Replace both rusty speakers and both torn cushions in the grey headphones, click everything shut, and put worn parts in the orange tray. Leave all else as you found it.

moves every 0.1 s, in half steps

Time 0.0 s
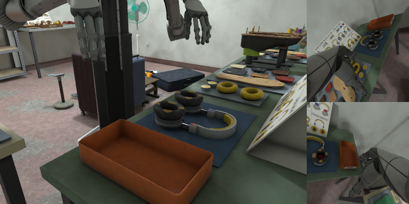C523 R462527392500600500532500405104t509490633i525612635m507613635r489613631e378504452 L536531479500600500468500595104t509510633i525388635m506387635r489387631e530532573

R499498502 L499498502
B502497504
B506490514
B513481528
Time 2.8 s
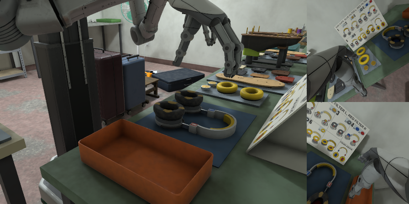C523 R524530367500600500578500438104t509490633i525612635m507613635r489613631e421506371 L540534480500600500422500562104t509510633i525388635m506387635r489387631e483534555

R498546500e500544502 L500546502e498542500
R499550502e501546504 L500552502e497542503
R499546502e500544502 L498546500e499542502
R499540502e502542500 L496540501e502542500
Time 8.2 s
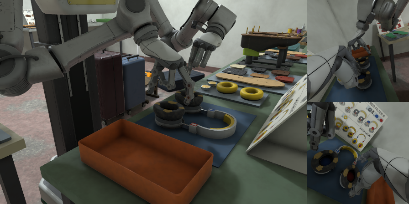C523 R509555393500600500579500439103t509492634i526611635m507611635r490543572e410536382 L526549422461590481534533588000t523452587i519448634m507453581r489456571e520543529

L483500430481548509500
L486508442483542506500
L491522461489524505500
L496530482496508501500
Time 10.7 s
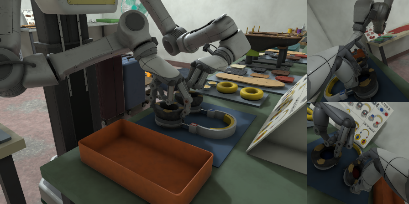C523 R508566394500600500579500439086t510501634i526603635m507603635r490543572e406539385 L523562411452586482552544573000t523452587i519447635m507453581r489456571e524538513

Rt500508501i500497501m500496500r500500499
Rt501518501i499492501m500492500r500500497 Li500502499
Rt501525500i499487501m500487500
R500496498t501524499r500500497
R500492498t501523499m500487499r500500497 Li500501500
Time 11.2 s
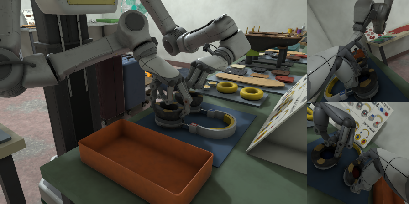C523 R508566394500600500579500439082t511504634i526601636m507602635r490543569e406539384 L523562411452586482552544573000t523452587i519447635m507453581r489456571e524539513

R500484500t501523499r500500497 Li499500500
R500476500t501523499r500500497e510490489 Li500501500
R500472500t501523499r500500497 Li500504499
R500470498t501523499r500501497
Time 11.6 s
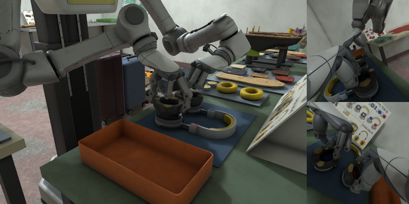C523 R508562394500600500579499439082t511503634i526601636m507602635r490543565e407538383 L523562411452586482552544573000t523452587i518447635m507453581r489456571e524538513

R500480500t501523499r500501497 Li500505498
R500492500t501523499
Rt500524499r499501498
Rt500524499 Li501505498
Rt500523499r500501499 Li500504499
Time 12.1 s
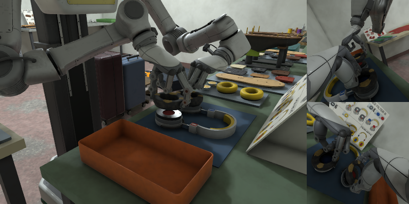C523 R508559394500600500579500439082t511503634i526601636m507602635r489545561e408537382 L523562411452586482552544573000t523452587i518447635m507453581r489456571e524538513

Rt500523499r500502499
R500500498t500523499
R501500498t500524499 Li501505498
Rt500524499
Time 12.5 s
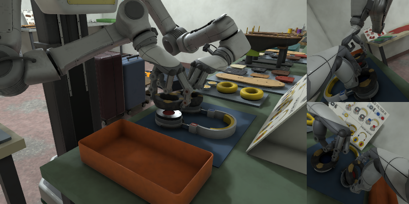C523 R508559393500600500579500439082t511503634i526601636m507602635r489547560e408537382 L523562411452586482552544573000t523452587i518447635m507453581r489456571e524538513

Rt500523499 Li501506498
R500500500t500523499 Li500505498
Rt500523499 Li501507497
R493498489t500524499 Li500505498
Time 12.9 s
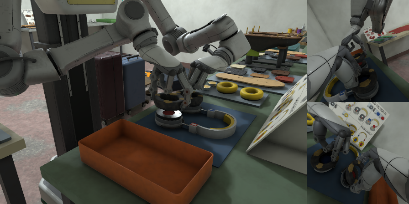C523 R508559393500600500579500439082t511503634i526601636m507602635r489547560e408537382 L523562410452586482552544573000t523452587i519449634m507453581r489456571e524538513

R481496472500498500500t500524499 Li501505498
R465496449500496500500t500523499
R452494427500494500500t500523499
R445492414500494500500t500523499e423460453
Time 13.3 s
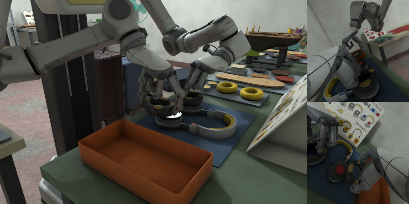C523 R500558380500600500581500442082t511503634i526601636m506602635r489547560e399534377 L523562410452586482552544573000t523452587i519449634m507453581r489456571e524538513

R442492411500494500500t500524499
R441490409500494500500t500524499
R441490409500494500500t500523499
R442494413500494500500t500523499
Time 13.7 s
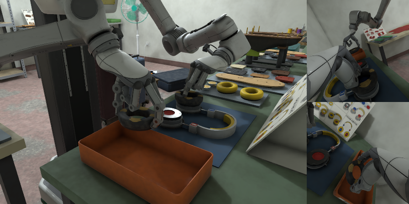C523 R487556361500600500584500446082t511503634i526601636m506602635r489547560e381524369 L523562410452586482552544573000t522452587i519450634m507453581r489456571e524538513

R445502416500494500500t500523499 Li500504499
R458522436500496500500t500524499
R478548466t500524499
R493564487t500523499 Li500503499
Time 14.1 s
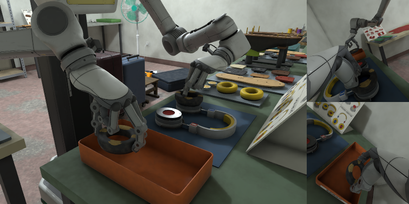C523 R480563349500600501585500448082t511503634i526601636m506602635r489547560e370518367 L523562410452586482552544573000t523452587i519448634m507453581r489456571e524538513

R500564498t500523499
R500550502t500523499
R501534504t500524499
R500518502t500512500i499494500m500494500
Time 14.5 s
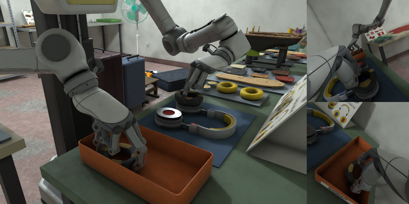C523 R480573349500600500585500448082t511503634i526601636m506602635r489547560e370522371 L523562411452586482552544573000t523452587i519448635m507453581r489456571e524538513

Rt500499500i500499500m500499500e501498498
Ri500501500m500501500
R502498500
Rt500501500i500501500m500501500
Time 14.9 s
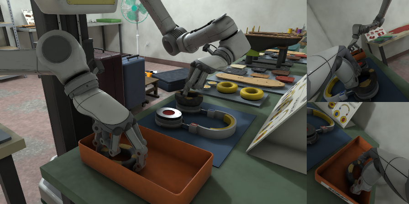C523 R480573349500600500585500448086t510501634i526602636m506603635r489547560e370522371 L523562411452586482552544573000t523452587i519448635m507453581r489456571e524538513

Rt500500501i500501500m500501500
Rt499496500i500505500m500505500
Rt499491500i500507500m500508500r500498505
Rt499493499m500505500
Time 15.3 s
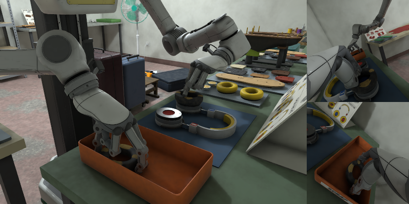C523 R480573349500600500585500448099t509494634i526609636m506609635r489545563e370522371 L523562411452586482552544573000t523452587i519448635m507453581r489456571e524538513

Rr500499506
R500492502i499499500r500499506
R500478502r500499505
R500458500r500499504
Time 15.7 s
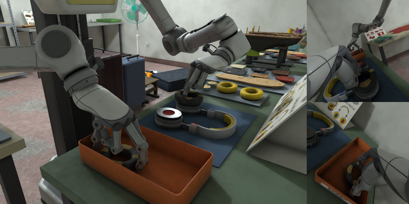C523 R480570349500600500585500448100t509493633i525609636m506610635r489544570e370521370 L523562411452586482552544573000t523452587i519448635m507453581r489456571e524538513

R500440500
R507432511 Li500504498
R519434526t500501500
R532454550500502502500t501505500i500497500m500496500
